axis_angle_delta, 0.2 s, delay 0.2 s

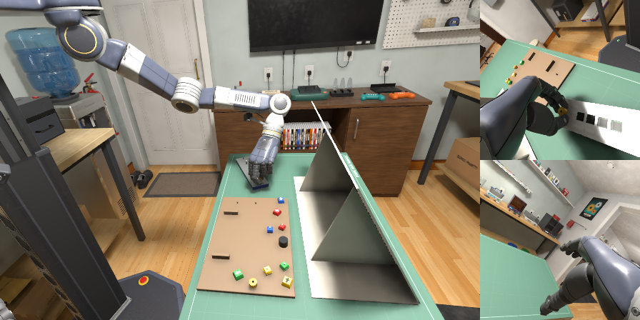R 485 -236 250, 64 -5 -77, 76 -6 64, 96, tips 15 -12 123, 21 106 124, 4 106 125, -13 107 122, -28 104 102. L 488 361 33, 0 0 -100, 13 99 0, 8, tips 15 -36 124, 24 -59 126, 6 -59 125, -10 -43 56, -22 -42 51. Base. Camera 734 -234 471, -40 77 -49, 90 43 -7

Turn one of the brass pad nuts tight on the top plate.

right position: 0.0 0.0 0.0; thumb: 0.0 0.0 0.0; index: 0.0 0.0 0.0; middle: 0.0 0.0 0.0; ring: 0.0 0.0 0.0
left position: 0.0 0.0 0.0; rotation: 0.03 0.12 0.99 1.0; gripper: 1.0; thumb: 0.0 0.2 0.0; index: 0.0 -0.1 0.0; middle: -0.1 -0.1 0.0; ring: 0.0 0.1 0.0; little: 0.0 0.0 0.0
base: 0.0 0.0 0.0
